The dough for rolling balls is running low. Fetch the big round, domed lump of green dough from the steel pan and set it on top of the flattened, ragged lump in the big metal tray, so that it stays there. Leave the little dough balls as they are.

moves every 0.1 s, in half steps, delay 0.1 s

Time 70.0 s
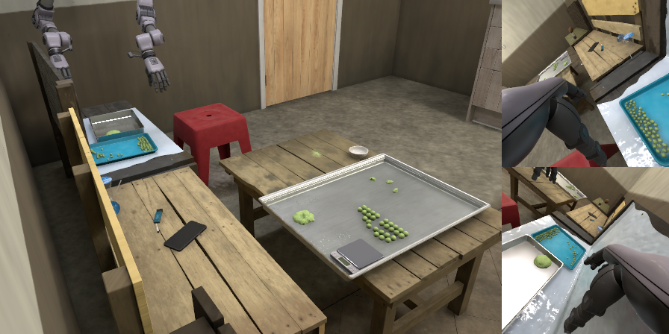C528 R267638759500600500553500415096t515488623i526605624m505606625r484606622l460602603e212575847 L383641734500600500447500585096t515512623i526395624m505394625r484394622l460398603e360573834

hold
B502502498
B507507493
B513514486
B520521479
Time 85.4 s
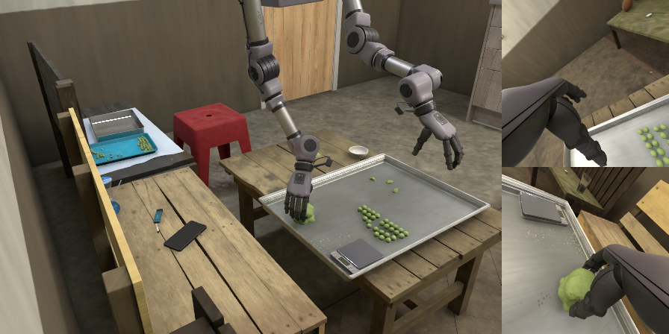C528 R544697543500600500469500405073t515502626i524590627m505591627r486587624l464585609e513591607 L638641526500600500436500577096t515512623i526395624m505394625r484394622l460398603e601573622

R498462500i501507498m500506499r499512498
R496436502l499503499
R490416498l499503498
R476412494i500501500
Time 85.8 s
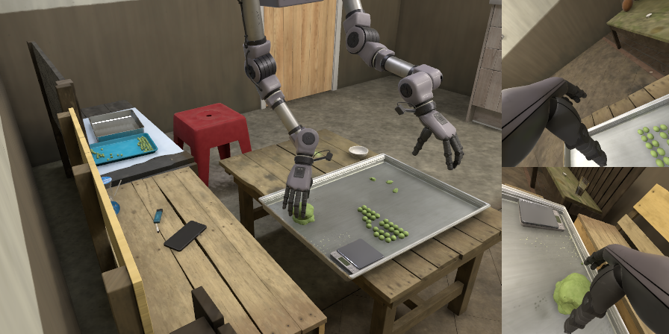C528 R544689543500600500469500405096t515488623i526605624m505606625r484606622l461600604e510590615 L638641526500600500436500577096t515512623i526395624m505394625r484394622l460398603e602573622

R464418491
R464436493
R474460494
R488480496
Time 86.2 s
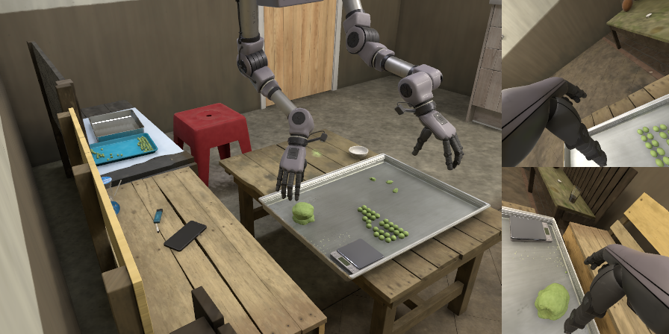C528 R537672542500600500469500405096t515488623i526606624m505606625r484606622l461599605e503588626 L638641526500600500436500577096t515512623i526395624m505394625r484394622l460398603e602573622

R496494498
hold
hold
hold
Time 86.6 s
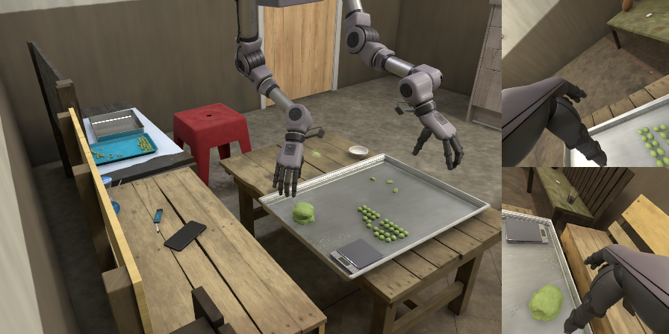C528 R536669541500600500468500405096t515488623i526606624m505606625r484606622l461599605e502588627 L638641526500600500436500577096t515512623i526395624m505394625r484394622l460398603e601573622

hold
hold
hold
hold
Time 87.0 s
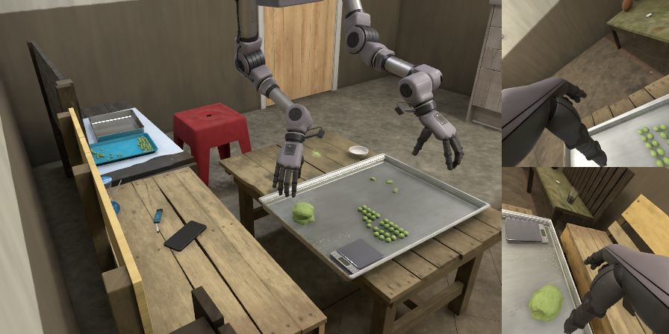C528 R536669541500600500468500405096t515488623i526606624m505606625r484606622l461599605e502588627 L638641526500600500436500577096t515512623i526395624m505394625r484394622l460398603e601573622

hold
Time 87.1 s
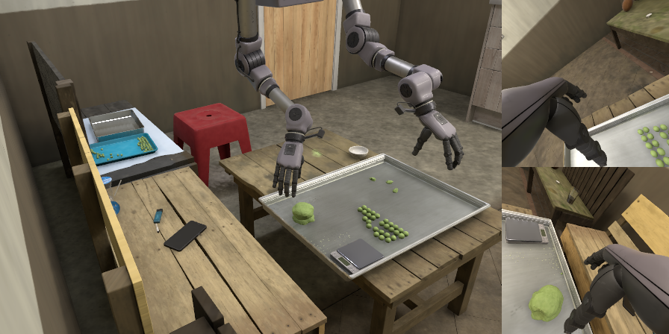C528 R536669541500600500468500405096t515488623i526606624m505606625r484606622l461599605e502588627 L638641526500600500436500577096t515512623i526395624m505394625r484394622l460398603e601573622

hold
hold
hold
hold
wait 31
done
